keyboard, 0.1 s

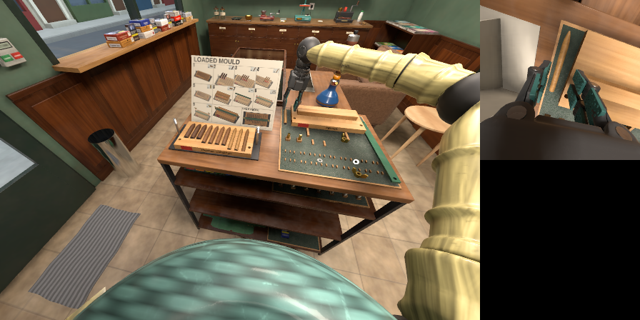R 250 410 738, -8 100 0, 98 8 -19, 42. Camera 493, 0 74 67, 100 0 0

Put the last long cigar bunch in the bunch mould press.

> f1 w1
